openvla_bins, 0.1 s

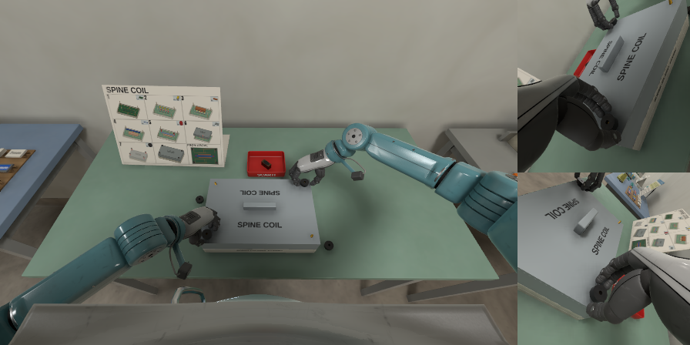R 153 30 682, 1 60 80, -99 -10 9, 34, tips 15 22 124, 24 71 125, 7 72 125. L -144 170 577, 0 60 80, -50 69 -52, 34, tips 15 -22 124, 24 -72 126, 6 -71 125. Base. Head 0 53. Camera 668, 0 -60 -80

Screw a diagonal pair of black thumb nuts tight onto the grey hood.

128 128 128 127 102 96 91 128 128 128 128 128 128 128 128 128 128 128 128 127 104 97 91 128 128 128 128 128 128 128 128 128 128 128 128 128 128
